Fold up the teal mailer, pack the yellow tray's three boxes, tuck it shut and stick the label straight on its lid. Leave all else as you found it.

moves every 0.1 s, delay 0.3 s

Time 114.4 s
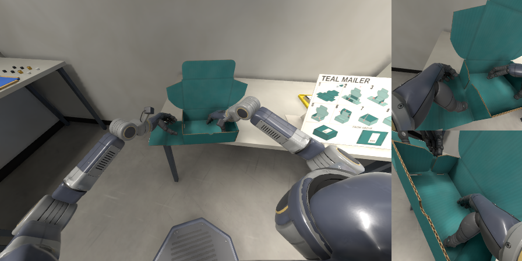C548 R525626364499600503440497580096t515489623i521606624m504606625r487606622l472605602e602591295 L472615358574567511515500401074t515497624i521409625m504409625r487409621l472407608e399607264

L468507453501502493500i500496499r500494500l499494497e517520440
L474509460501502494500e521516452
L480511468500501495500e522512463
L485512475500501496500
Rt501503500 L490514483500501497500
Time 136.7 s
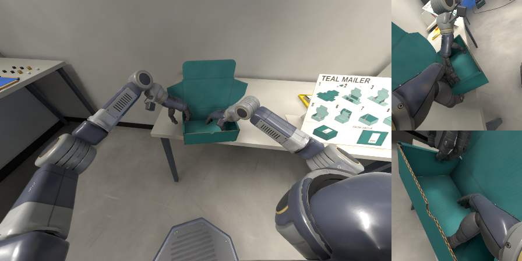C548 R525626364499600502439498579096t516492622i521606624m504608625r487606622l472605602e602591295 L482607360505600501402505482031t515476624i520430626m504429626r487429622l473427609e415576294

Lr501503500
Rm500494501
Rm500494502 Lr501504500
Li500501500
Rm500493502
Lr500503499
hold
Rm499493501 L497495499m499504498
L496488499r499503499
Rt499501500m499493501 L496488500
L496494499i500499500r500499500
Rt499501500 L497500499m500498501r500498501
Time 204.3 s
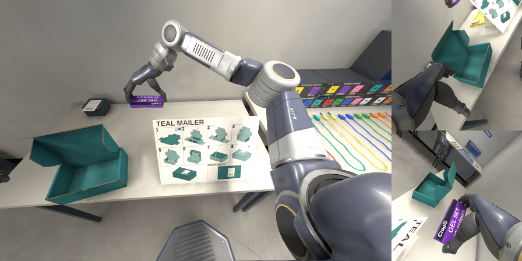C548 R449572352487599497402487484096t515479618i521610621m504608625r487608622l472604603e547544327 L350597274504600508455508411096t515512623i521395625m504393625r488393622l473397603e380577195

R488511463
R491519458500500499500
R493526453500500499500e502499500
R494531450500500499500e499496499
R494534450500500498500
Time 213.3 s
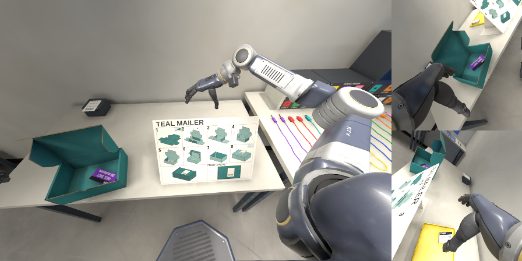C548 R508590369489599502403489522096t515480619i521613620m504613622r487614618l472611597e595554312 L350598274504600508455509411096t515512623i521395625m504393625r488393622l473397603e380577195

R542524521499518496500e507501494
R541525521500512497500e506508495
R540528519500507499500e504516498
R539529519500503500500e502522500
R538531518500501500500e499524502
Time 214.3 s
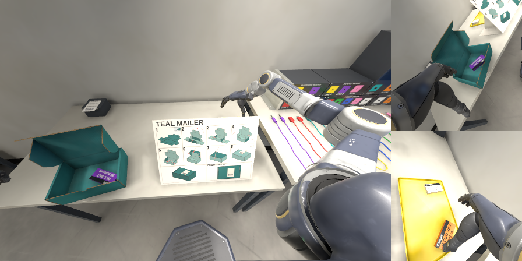C548 R553620393499600500424500564096t515480619i521613620m504613622r487614618l472611597e602564306 L350598274504600508455508411096t515512623i521395625m504393625r488393622l473397603e380577195

R501499499501501499500
hold
hold
R501514499500499500500t500502501i500498501m500499500r500498501l500498502
R502529499t500506502i500496501m500498500
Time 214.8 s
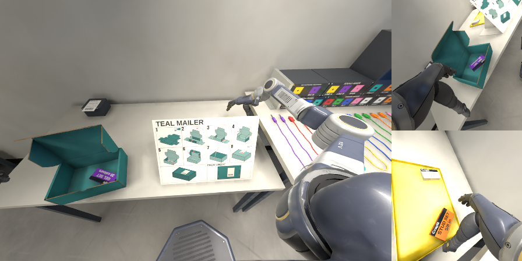C548 R562629397500600500424500565096t515480619i521613620m504613622r487614618l472611598e600570307 L350597274504600508455508411096t515512623i521395625m504393625r488393622l473397603e380577195

R501536499500499501500t500502501i500499501m499500500
R501534499t500505502i500498501m500499501
R501526498t500508503i500496502m500498501e493513504
R500516499t500499500i500499500m500499501e495505503
R500507499
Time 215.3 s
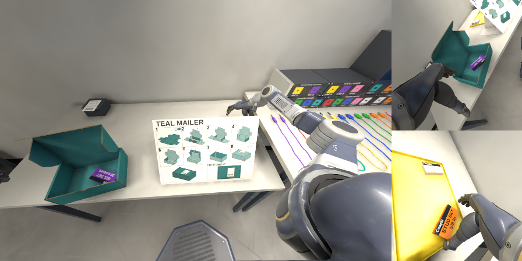C548 R562641397499600500423500564096t515484621i521611621m504612622r487612619l472608600e597578307 L350597274504600508455508411096t515512623i521395625m504393625r488393622l473397603e380577195

hold
hold
Rt500503502i500498502m500495503r500496502l500494504
Rt500506502i500497502r500495503
Rt500507503i500495503m500494502r500495502l500495503
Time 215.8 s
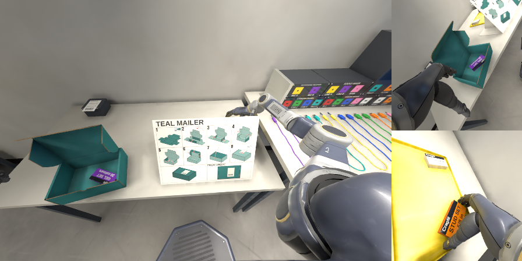C548 R562647397500600500423500564096t515483621i521610622m504611623r487612619l472608600e596580308 L350597274504600508455508411096t515512623i521395625m504393625r488393622l473397603e380577195

Rt500507502i500494502m500494500r500495501l500496502
Rt500508502i500495502m500495500r500494501l500496502
Rt500503501i500501500m500495500r500494500
Rt501506502i500498500m500500501r500494500l500499500
Rt501511503i500495501m500498500r500499500
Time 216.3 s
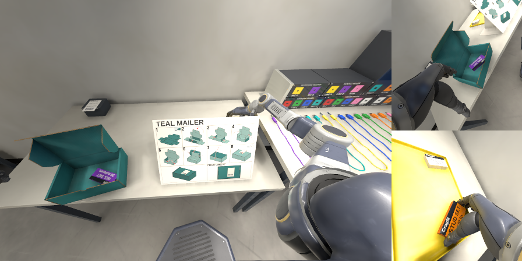C548 R562647397499600500423499564096t514490623i521604625m504604625r488606621l472600605e596580308 L350597274504600508455508411096t515512623i521395625m504393625r488393622l473397603e380577195

Rt500517504i500492503m500497501r500497501
Rt499518503m500496500
Rt499517503
R500495499
R499487499t499515503i500492502
R499477500
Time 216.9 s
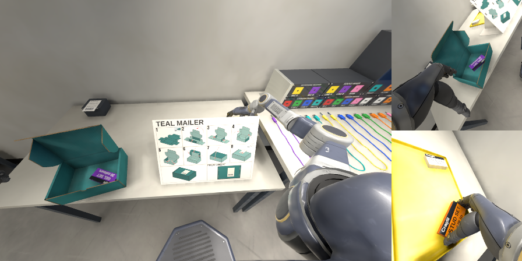C548 R562647397500600500423500564096t515492624i521603625m504603626r487603621l472598605e596580308 L350597274504600508455508411096t515512623i521395625m504393625r488393622l473397603e380577195

R498471499500500500500
R499479499
hold
hold
hold
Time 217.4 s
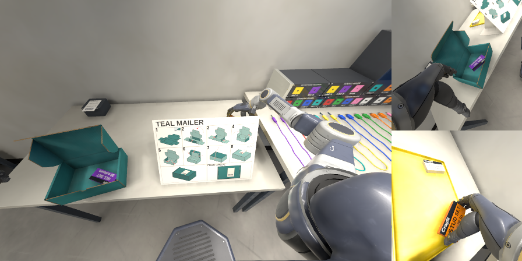C548 R562639397500600500423500564096t515492624i521603625m504603625r487603621l472598605e598576307 L350597274504600508455508411096t515512623i521395625m504393625r488393622l473397603e380577195

R490478496499500499500
R479457492e506472499
R474451490500501498500e505465501
R473456489499501499500e501468503
R471461490
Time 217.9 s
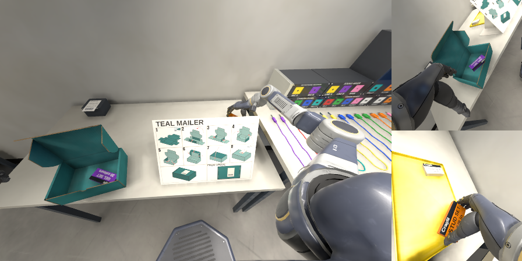C548 R560634396500600499423501564096t515492624i521603625m504603625r487603621l472598605e599573307 L350597274504600508455508411096t515512623i521395625m504393625r488393622l473397603e380577195

R469466490
R466472489
R464477488501499501500
R460480488502498502500e492487506
R457482489503497503500e490486507
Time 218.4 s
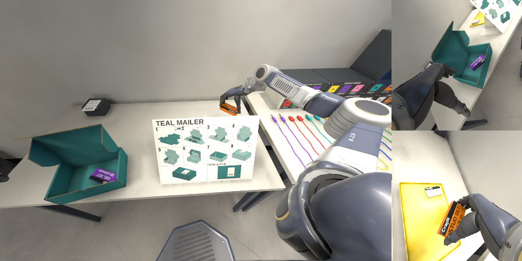C548 R542609390502600498424503564096t515492624i521603625m504603625r487603621l472598605e599555308 L350597274504600508455508411096t515512623i521395625m504393625r488393622l473397603e380577195

R455485489503497504500e489491508
R454486488503496505500e488495509
R453486487504495506500e487496510
R451486487504494506500e485498511
R451487486504494506500e483499512
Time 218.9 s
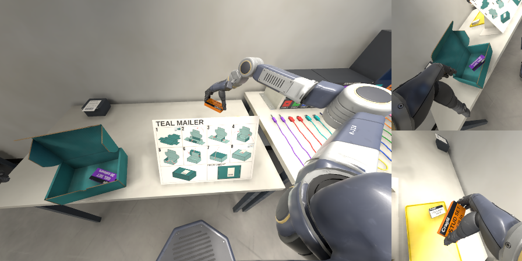C548 R522601385498600502421497561096t515492624i521603625m504603625r487603621l472598605e595550311 L350597274504600508455508411096t515512623i521395625m504393625r488393622l473397603e380577195

R451488486504493506500e480499513
R452487486503493505500t499514503i500493502m500496501
R453486485503493505500
R454485484502492505500e476498512
R456485483501491504500
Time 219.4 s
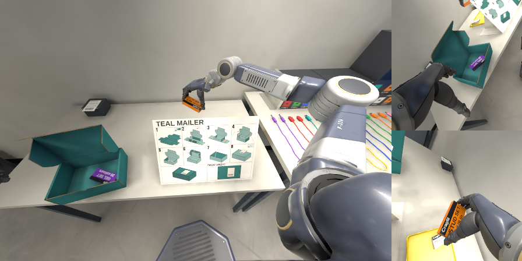C548 R494594379487599508416485552096t515492624i521603625m504603625r487603621l472598605e587548317 L350597274504600508455508411096t515512623i521395625m504393625r488393622l473397603e380577195

R458482482501489503500
R458479480501485502500
R458476479501480502500e463505512
R458475477500476502500e456503511
R460475474500475501500
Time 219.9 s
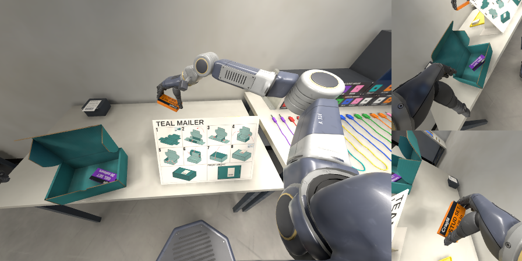C548 R466585369478597508409477534096t514492624i521603625m504603626r487603621l472598605e570549325 L350597274504600508455508411096t515512623i521395625m504393625r488393622l473397603e380577195

R463477471501475501500
R468481470501480501500
R475488468500487500500
R482496464500494500500e488496499
R487504459500498499500e498495499
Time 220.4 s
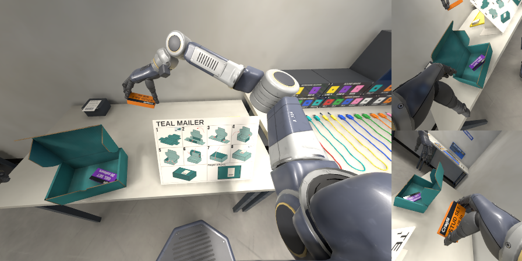C548 R443573355475597498404475491096t514492624i521603625m504603626r487603621l472598605e546550328 L350598274504600508455508411096t515512623i521395625m504393625r488393622l473397603e381577195

R491511453e502496500
R493516448500500498500e502497500
R494522444500500497500e500494499
R494526442500500497500e496491498
R495528444500500497500e492491498
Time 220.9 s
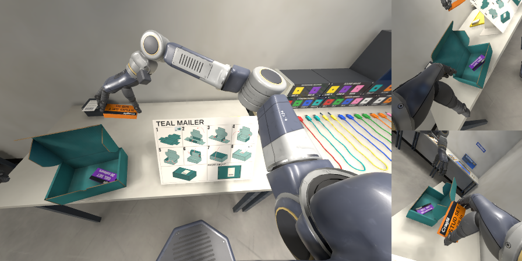C548 R434575333477597496404477482096t514492624i521603625m504603626r487603621l472598605e545548328 L350597274504600508455508411096t515512623i521395625m504393625r488393622l473397603e380577195

R495529447501500498500e486490497
R494531453501500498500e481491496
R493531460501500497500e476493495
R490529471501500497500e474498495
R487528482500501497500e473503495
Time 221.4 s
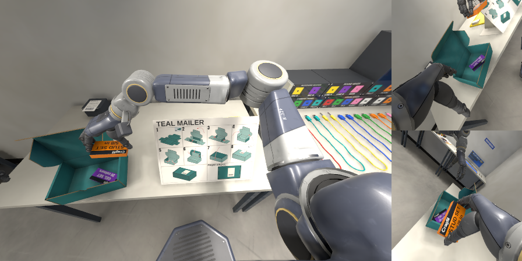C548 R431589306483598497403482482096t514492624i521603625m504603626r487603621l472598605e542543327 L350598274504600508455509411096t515512623i521395625m504393625r488393622l473397603e380577195

R482527493500505498500e471505494
R477526503501509498500e469504492
R470525511500515498500e462502487
R463526517500521498500
R458526524500525498500
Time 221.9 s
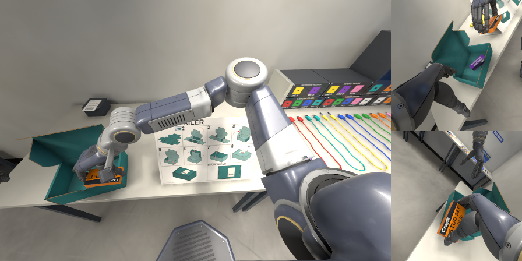C548 R424605293488599498402488485096t514492624i521603625m504603626r487603621l472598605e528542324 L350597274504600508455508411096t515512623i521395625m504393625r488393622l473397603e380577195

R459524527500525498500
R475514519501517500500
hold
R502498501t499513503r501496501
hold
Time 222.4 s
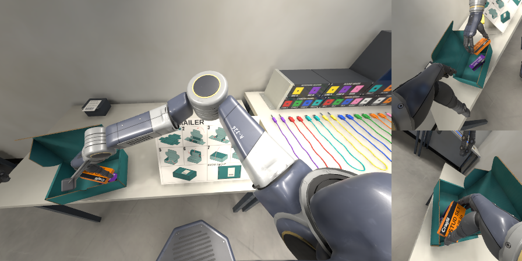C548 R404620303494600501403493523096t514492624i521603625m504603626r487603621l472598605e506547315 L350598274504600508455508411096t515512623i521395625m504393625r488393622l473397603e381577195

R501498500500500500500
hold
R493507504500500498500
R482521514499499496500
R480536516498499495500e475538483
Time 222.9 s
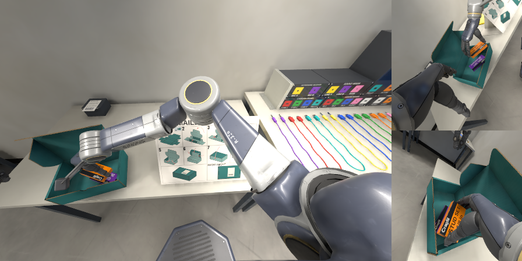C548 R401621305493600502404493528096t514491624i521603625m504603626r488602622l472598605e504548314 L350597274504600508455508411096t515512623i521395625m504393625r488393622l473397603e380577195

R488546510499500496500e479536482
R496541503e486529487
R500524500
R502510499
R502504499
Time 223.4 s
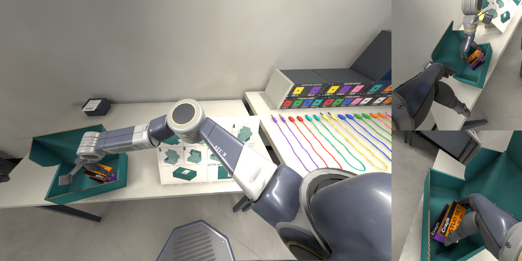C548 R395638310501600500404501528096t514491624i521603625m504603626r488602622l472598605e495564307 L351598274504600508455508411096t515512623i521395625m504393625r488393622l473397603e381577195

R501502499
Rt500513503i499494502
hold
hold
hold
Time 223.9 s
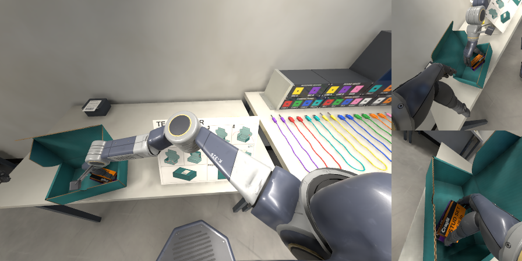C548 R394644311500600500404500528096t514491624i521603625m504603626r488602622l472598605e494567306 L350598274504600508455508411096t515512623i521395625m504393625r488393622l473397603e381577195

R502500500500500500500t500507502i500497501m500498500r500498500
Rt499500500i500501500m500501500r500501500
Rt500499500i500501500m500502500r500502500l500502499
Rt500498500i500503499m500503500r500503500l500503498
Rt500497499i500505498m500504499r500504500l500505498
Rt500494497i500506497m500505498r500506498l500507496
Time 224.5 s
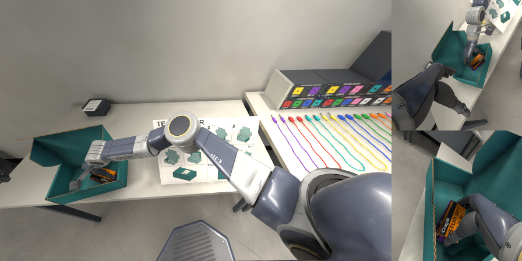C548 R394644311500600500404500528096t514489623i521604625m504604626r488603622l472599605e494567306 L350598274504600508455508411096t515512623i521395625m504393625r488393622l473397603e381577195

R501499499i500503498m500504498r500505498l500506496
Rt501497498i500503498m500503498l500503498
hold
Rl499504498
Rl499503498
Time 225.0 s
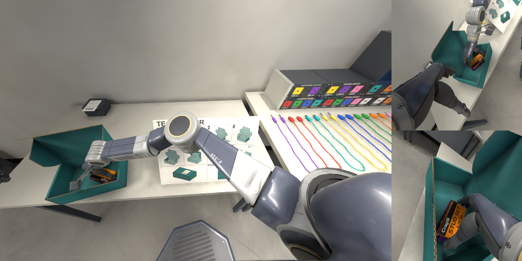C548 R394644311500600500404500528096t515484621i521606624m504610624r488610620l473605602e494567306 L350598274504600508455508411096t515512623i521395625m504393625r488393622l473397603e381577195

hold
Rl499500500
Rl500499500
R502491499
R503476498500500501500
R505464497500500502500l500501500
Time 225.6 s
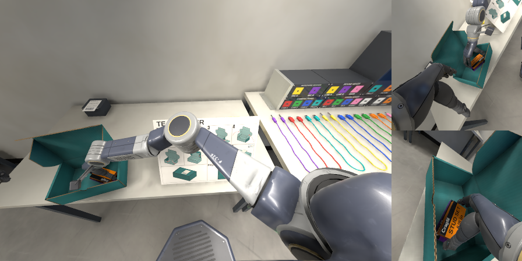C548 R394644311500600500404500528096t515484621i521606624m504610623r488611620l472608600e494567306 L350598274504600508455508411096t515512623i521395625m504393625r488393622l473397603e381577195

R509460495501500502500e510472510
R515461491501500503500e513467511
R522466486501500504500e519465512
R521476486501500504500
R512490492
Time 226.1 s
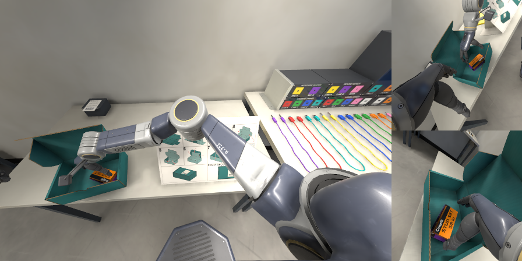C548 R397627309496600502404496528096t515484621i521606624m504610623r488611620l472609599e500554311 L351597274504600508455508411096t515512623i521395625m504393625r488393622l473397603e381577195

hold
hold
hold
R507476489500487503500t500507503i500491501m500492502r500491502l500491506
R515453480500475506500t500510504i500487501m500488502r500488502l500488507
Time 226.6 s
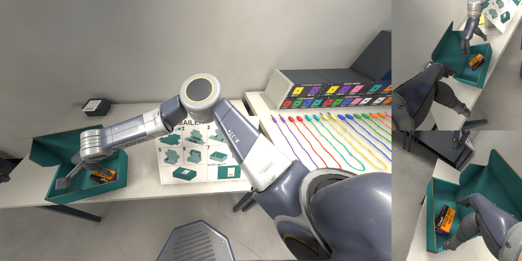C548 R402621305493600503404492528096t515484621i521606624m504610623r488611620l472608600e504546314 L350597274504600508455508411096t515512623i521395625m504393625r488393622l473397603e380577195

R520448483501475507500t500510503i501490501e532492517
R521454489501480506500t500508502i501495500m500489501r500488500l500494503e530495514
R523461497500487504500i500496500m500494500r500495500l500496502e529496512
R526467504499493503500t500505500i500496500m500495500r500495500l500496502e532496511
R531470512499496503500m500496500r500497500e535496510
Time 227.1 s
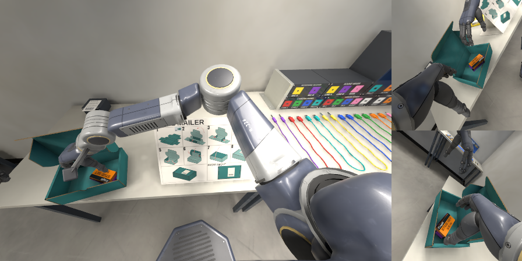C548 R408603299485599500401485498088t515494624i521594625m504599625r488599622l472597606e514544319 L350597274504600508455508411096t515512623i521395625m504393625r488393622l473397603e380577195

R535471519499497503500t500503499e540499510
R539473524500498502500t499504500e542503509
R541474528500498502500i500498500m500499500e543506507
R543476532499498502500i500499500e543508504
R545477535499498501500t500501500i500501500e542511502
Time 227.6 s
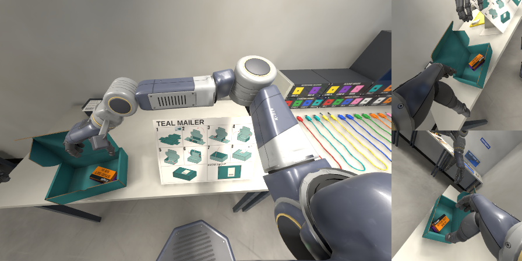C548 R425585306478598498403478486075t515501624i521590625m504591625r488591621l472593608e539541326 L350597274504600508455509411096t515512623i521395625m504393625r488393622l473397603e380577195

R547479536499498501500i500501500e540514500
R548481538e538512497
R549485538500499501500e535512495
R549487537e531511494
R548489535e528510493
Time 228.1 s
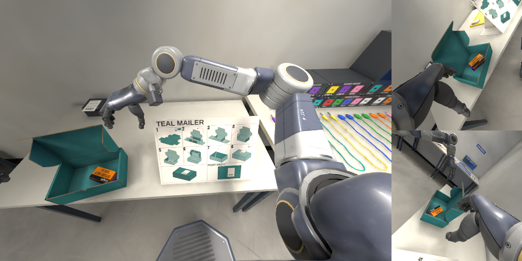C548 R449573326475597496405475484072t515503624i521590625m504590625r488591621l472593608e562547327 L350597274504600508455509411096t515512623i521395625m504393625r488393622l473397603e380577195

R548492533499500500500e524510493
R547497529e521508493
R545501526500501499500e520507492
R545506523500504498500e523505489
R545512522500508497500e525506487
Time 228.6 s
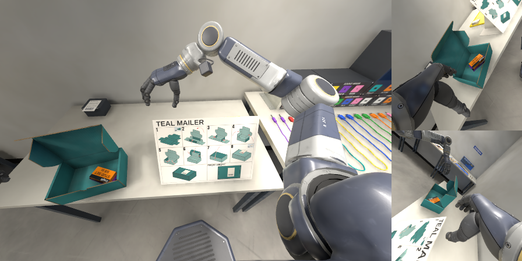C548 R473568343474596495405473483072t515503624i521590625m504590625r488591621l472593608e575552324 L350597274504600508455509411096t515512623i521395625m504393625r488393622l473397603e380577195

R546518521500511496500e526506485
R546522520501512495500e525506484
R546524520501512495500e524508483
R546524520500512495500e521506483
R545522521500511496500e518508485
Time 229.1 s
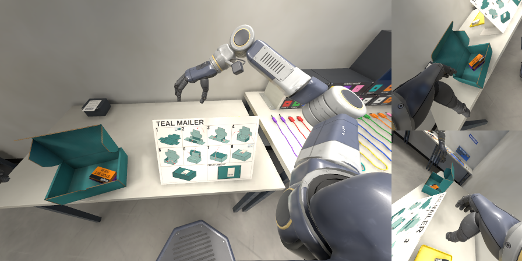C548 R500575357479598499402479498072t515503624i521590625m504590625r488591621l472593608e592556315 L350597274504600508455509411096t515512623i521395625m504393625r488393622l473397603e380577195

R545520522500509497500e514509488
R546518523500507498500e511506490
R547518524500505498500e506508494
R546516524500504499500e503507497
R545517524500505499500e501507499
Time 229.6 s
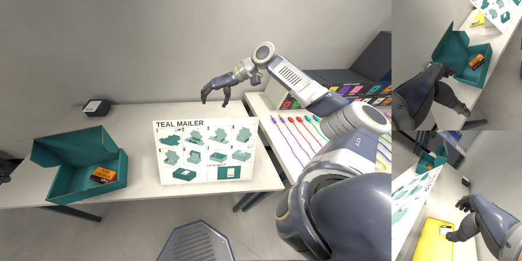C548 R522587368485599502402485515072t515503624i521590625m504590625r488591621l472593608e600560308 L350598274504600508455508411096t515512623i521395625m504393625r488393622l473397603e380577195

R543519522500506498500e500506500
R541521521500506498500e499506500
R539526519501508497500e500508500
R537530517501511495500e502508497
R535533516502514494500e504509495
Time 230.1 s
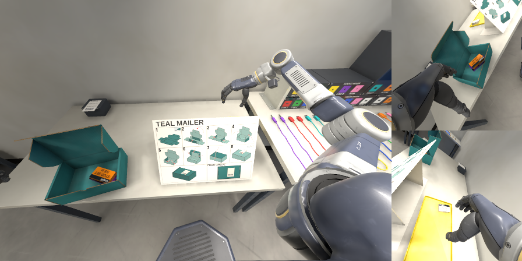C548 R549598383488599503404487526072t515503624i521590625m504590625r488591621l472593608e602565305 L350597274504600508455508411096t515512623i521395625m504393625r488393622l473397603e380577195

R534537515503516493500e506510491
R532541513504518491500
R528541511504518491500
R516525506503512495500
R505508501
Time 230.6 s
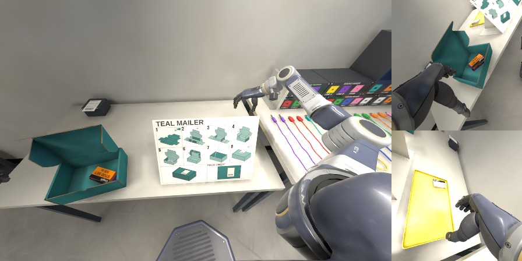C548 R567615391499600508412496547072t515503624i521590625m504590625r488591621l472593608e604569303 L350597274504600508455508411096t515512623i521395625m504393625r488393622l473397603e380577195

hold
hold
hold
hold
B499498502
B496494510
